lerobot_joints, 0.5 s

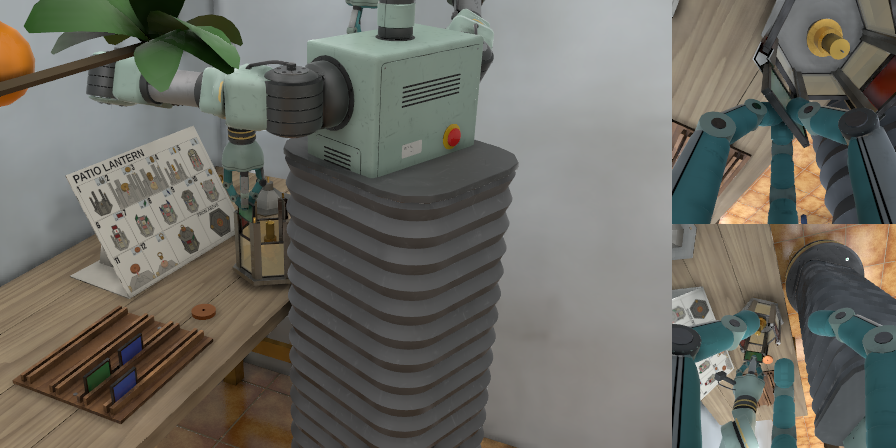R joints 118 52 -79 123 -108 137 44, 342 -238 508, 0 0 -100, -95 32 0, 44, tips 0 -30 147, 26 15 147, -26 15 146. L joints 91 27 -110 124 -128 86 -19, 381 86 196, 3 -2 -100, -6 -100 2, 1, tips 0 11 146, 5 -5 145, -5 -5 146. Torso joints 501. Base. Camera -863 939 854, 67 -61 -43, -67 -74 1
{"right_j1.pos": 118.1, "right_j2.pos": 52.0, "right_j3.pos": -78.5, "right_j4.pos": 122.6, "right_j5.pos": -107.9, "right_j6.pos": 137.0, "right_j7.pos": 44.3, "right_grip.pos": 31, "right_thumb_x.pos": 0.0, "right_thumb_y.pos": -29.9, "right_thumb_z.pos": 146.6, "right_index_x.pos": 25.7, "right_index_y.pos": 14.9, "right_index_z.pos": 146.7, "right_middle_x.pos": -25.8, "right_middle_y.pos": 15.2, "right_middle_z.pos": 146.4, "left_j1.pos": 90.9, "left_j2.pos": 27.0, "left_j3.pos": -110.4, "left_j4.pos": 124.1, "left_j5.pos": -128.0, "left_j6.pos": 85.6, "left_j7.pos": -18.9, "left_grip.pos": 1, "left_thumb_x.pos": 0.0, "left_thumb_y.pos": 11.1, "left_thumb_z.pos": 146.2, "left_index_x.pos": 5.5, "left_index_y.pos": -5.0, "left_index_z.pos": 144.9, "left_middle_x.pos": -5.0, "left_middle_y.pos": -4.8, "left_middle_z.pos": 146.2, "t1.pos": 500.7, "forward.pos": 0.0, "left.pos": 0.0, "turn_left.pos": 0.0}

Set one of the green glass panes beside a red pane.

{"right_j1.pos": 118.2, "right_j2.pos": 52.1, "right_j3.pos": -78.5, "right_j4.pos": 122.6, "right_j5.pos": -107.9, "right_j6.pos": 137.0, "right_j7.pos": 44.3, "right_grip.pos": 31, "right_thumb_x.pos": 0.0, "right_thumb_y.pos": -29.9, "right_thumb_z.pos": 146.1, "right_index_x.pos": 25.7, "right_index_y.pos": 15.1, "right_index_z.pos": 146.6, "right_middle_x.pos": -26.3, "right_middle_y.pos": 15.4, "right_middle_z.pos": 146.3, "left_j1.pos": 90.1, "left_j2.pos": 27.3, "left_j3.pos": -110.0, "left_j4.pos": 121.8, "left_j5.pos": -125.5, "left_j6.pos": 84.6, "left_j7.pos": -21.4, "left_grip.pos": 12, "left_thumb_x.pos": 0.0, "left_thumb_y.pos": -10.4, "left_thumb_z.pos": 132.6, "left_index_x.pos": -17.2, "left_index_y.pos": 9.2, "left_index_z.pos": 126.9, "left_middle_x.pos": 15.0, "left_middle_y.pos": 12.1, "left_middle_z.pos": 128.2, "t1.pos": 500.7, "forward.pos": 0.0, "left.pos": 0.0, "turn_left.pos": 0.0}
